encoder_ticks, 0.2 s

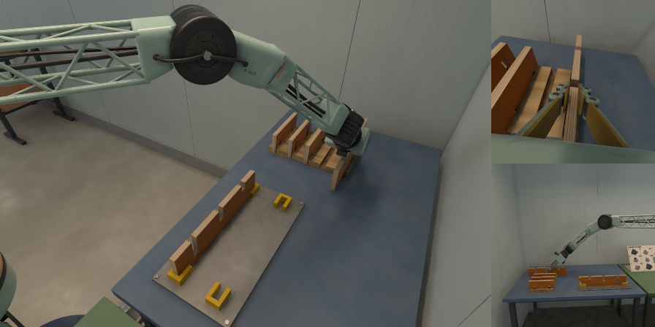R joints 39 85 46 -108 -28 82, 1082 -663 69, 73 -1 -68, -2 -100 0, 18. Torso joints 325. Base. Camera 86 -778 743, 67 40 -63, 50 -86 -1
2495,3010,2568,818,1724,2982,18,325,0,0,2048

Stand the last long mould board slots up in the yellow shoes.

2497,2969,2612,820,1723,2978,9,325,0,0,2048
